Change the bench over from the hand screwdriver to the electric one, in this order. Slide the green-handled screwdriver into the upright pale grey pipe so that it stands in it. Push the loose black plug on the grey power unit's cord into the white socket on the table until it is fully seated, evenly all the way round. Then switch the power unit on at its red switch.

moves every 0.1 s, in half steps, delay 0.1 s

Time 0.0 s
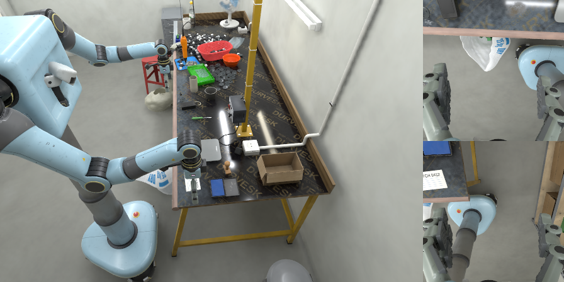C547 R478694373500600500509500400104e404663365 L433708555501600500509500400104e353653541

hold
E497490
E489464
E480433
E473411
E472409
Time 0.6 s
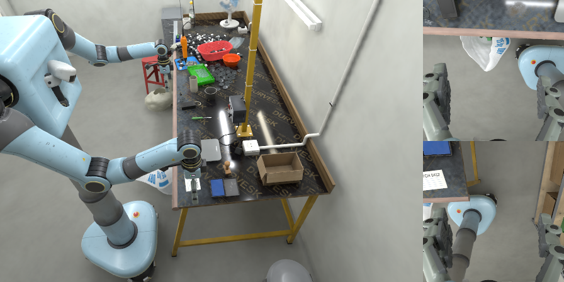C547 R478694373500600500509501400104e404663365 L433708555501600500509500400104e353653541

E478430
hold
hold
hold
hold
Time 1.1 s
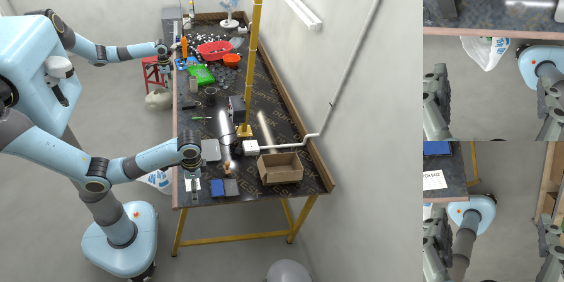C547 R478694373500600501509501400104e404663365 L433708555501600500509500400104e353653541

hold
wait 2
L511488502500500497460
L526474504501500496460
L544454508501500493460
L563438511501500490460
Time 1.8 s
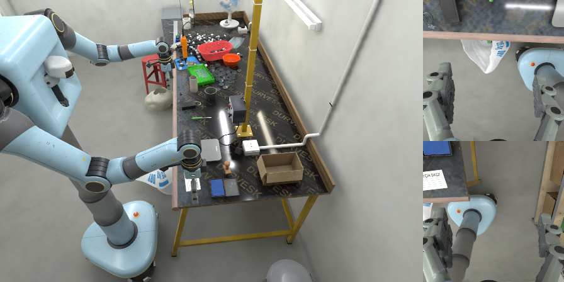C547 R478694373500600500509500400104e404663365 L436705555503600500509500400090e355652541

L573426515502500489462
L579422515502500489500
R499498499 L576422515501500487500
L569430514502500489500
L550448510502500491500
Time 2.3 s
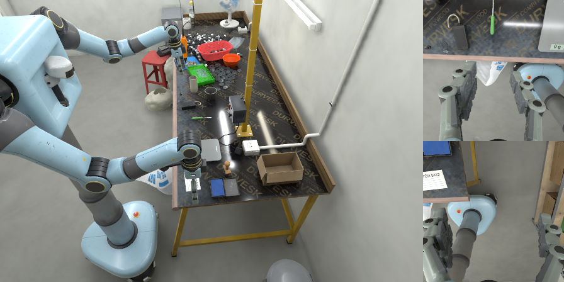C547 R478694373500600500509500400104e404663365 L456685559514599501509500400046e372648540

L533466506501500493500
L514484502
L503494500
hold
hold
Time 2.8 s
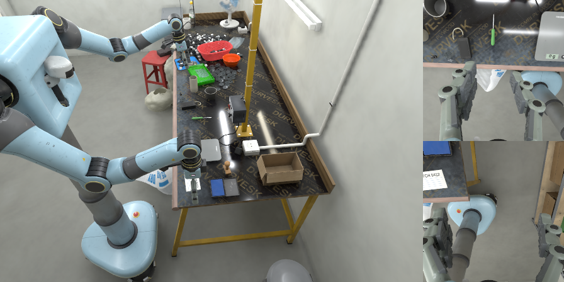C547 R478694373500600500509500400104e404663365 L463678560517598501509500400046e379645538

R500500500
R500504500 L499504501
R499510501e500510500 L499510501e501510499
R497518500e500520500 L500518500e503520500
R499524499e500528500 L499524499e503528500
R501530499e501534499 L499530499e500534500
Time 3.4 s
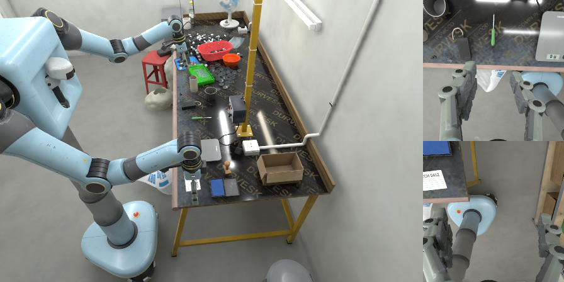C547 R478696373500600501509501400104e404665365 L463681560517598501509500400046e379647538

R500538500e500540500 L499538499e500540500
R497546500e497544500 L500544500e501542499
R499550501e497544500 L500550500e500544497
R500550500e497544500 L500550500e500544497
R499544499e500542500 L500544500e500542500
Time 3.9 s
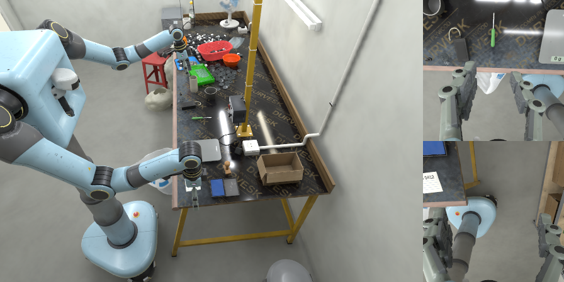C547 R478708373500600501509501400104e403676365 L463692560517598501509500400046e379658538

R499540499e500542500 L499538501e500540500
R500538500e500542500 L497538500e500540500
R500540500e500542500 L499540499e500542500
R500542500e500542500 L500542500e501542499
R499540499e500542500 L500540500e503540500
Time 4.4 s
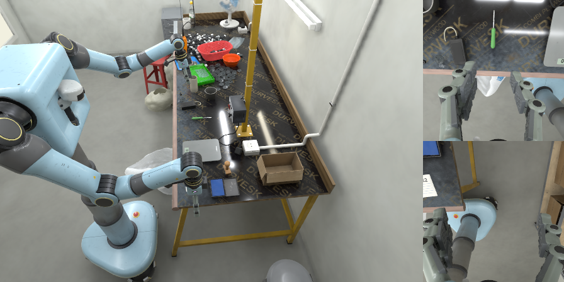C547 R478719373500600500509501400104e403687365 L462704560517598502509500400046e379669538

R499540499e500542500 L499540499e501540499
R500540500e500542500 L499538499e500540500
R500540500e500542500 L500538500e501540501
R500538500e501542501 L500538500e501540501
R500542500e500542500 L499542499e500542500
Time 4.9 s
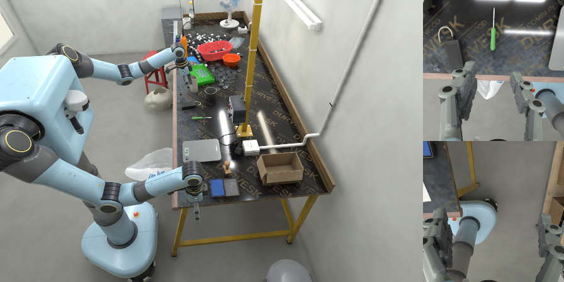C547 R478731373500600501509501400104e403698365 L463715560518598502509500400046e379681538

R500542500e500542500 L497542500e500542500
R497542500e500542500 L500538500e501540501
R497540500e500542500 L500536500e501540501
R497546500e500542500 L499540499e501542501
R499546499e500542500 L499542499e501542501
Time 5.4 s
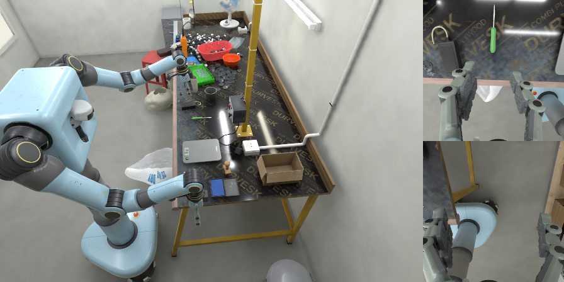C547 R478742373500600501509501400104e403710365 L463726560517598502509500400046e379692539

R499544499500500503500e503542500 L500540500e501540501
R499544499e503542500 L500540500e501542501
R497548500e500544500 L499542499e501542501
R497546500e499544501 L499538499e501540501
R497544500499500501500e500542500 L499536501e501540501
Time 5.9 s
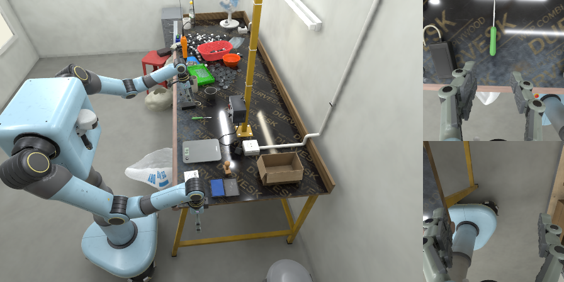C547 R478755373498600501509501400104e403722365 L463738560517598501509500400046e378703539

R496546499e500544500 L499538501e501540501
R496550499500500503500e499544499 L500542500e501542501
R496550499e499544499 L499542499e501542501
R497548500e500544500 L499540499e501540501
R497546500500500503500e500544500 L499536501e502540504
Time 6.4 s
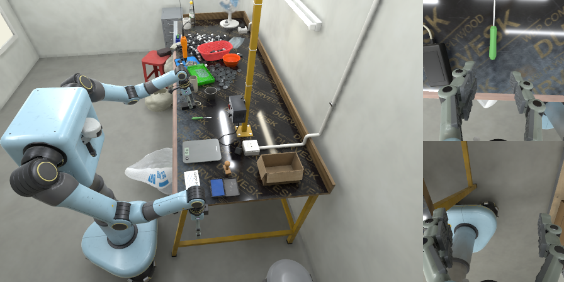C547 R477768373497600500509501400104e403733365 L463749560517598501509500400046e378714540

R497550500e500546500 L499540501e502542504
R496552499e500546500 L500540500e502542504
R496548499500500503500e500546500 L500536497e503540503
R496538499e503544500 L499528499e503538506
R497530500e501536501 L500522500e503530506
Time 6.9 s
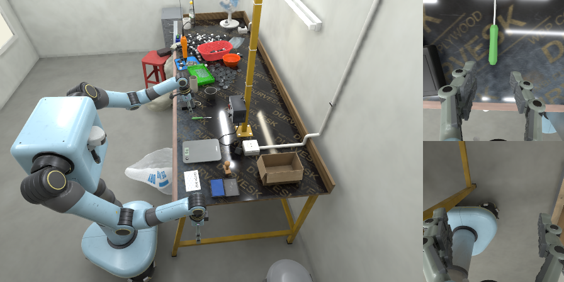C547 R476782372495600500509501400104e403746365 L463759560517598502509500400046e378726541

R497518500e501522501 L500514500e503518503
R500508500e501508501 Le501508501
L497502500
hold
hold
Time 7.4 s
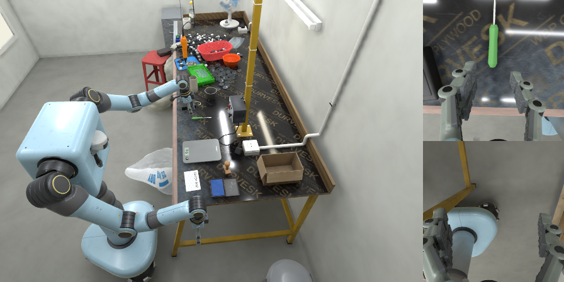C547 R476786373494600500509501400104e403751365 L463763560518598502509500400046e378730542

hold
L503514500499500507500
L504528501499500513500
L509542502498500520500
L509550502498500523500
L506548500499500518500
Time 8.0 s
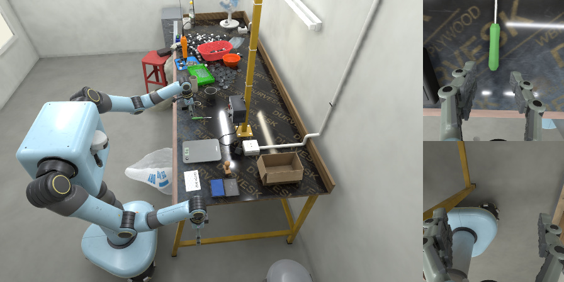C547 R476786372494600500509501400104e403751365 L464768561509600500509499400046e385731538

L503540500502500510500
L500528500502500504500
L500518500
hold
hold
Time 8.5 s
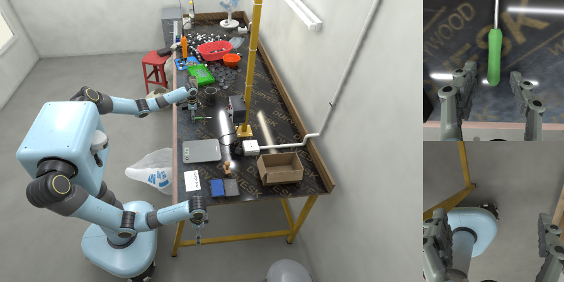C547 R476786373494600500509501400104e403751365 L465778561499600500509500400046e391731532

hold
hold
L500500500500500500460
L499500499500500500460
L499500499500500500460
L499500501500500500462
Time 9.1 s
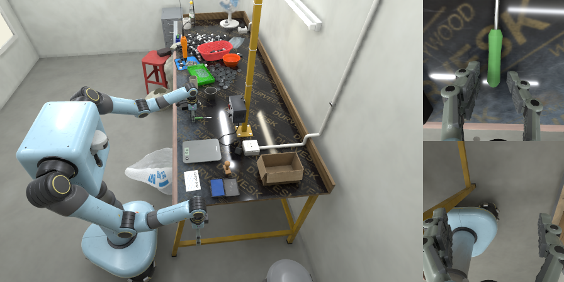C547 R476786372494600500509501400104e403751365 L465778561499600500509500400032e391732532

hold
hold
hold
hold
hold
